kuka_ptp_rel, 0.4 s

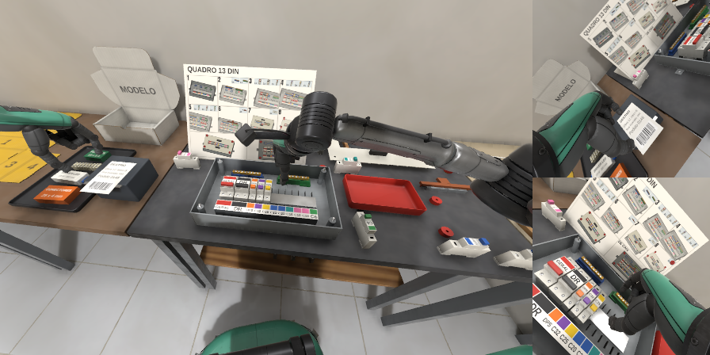R joints 82 50 -72 127 50 -90 73, 468 -107 104, 0 0 -100, 100 -1 0, 33, tips 15 14 124, 15 81 125, 6 43 74, -10 41 66, -22 40 59. L joints 98 80 -81 98 103 -63 -18, 525 356 152, 0 0 -100, -82 58 0, 34, tips 15 -13 124, 15 -81 125, 6 -43 74, -10 -41 66, -21 -39 59. Torso joints 233. Base. Head -9 38. Camera 145 -12 425, 68 -12 -72, -15 -99 2

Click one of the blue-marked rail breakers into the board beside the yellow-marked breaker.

R: PTP_REL {A1 -3.81, A2 17.16, A3 5.79, A4 -9.67, A5 29.60, A6 24.92, A7 -58.03}
R: GRIP(33.9)
R: SET_thumb({thumb_x -0.1, thumb_y -1.4, thumb_z 0.0})
L: PTP_REL {A1 -0.09, A2 -0.05, A3 -0.03, A4 -0.29, A5 0.15, A6 0.05, A7 -0.27}
L: GRIP(34.1)
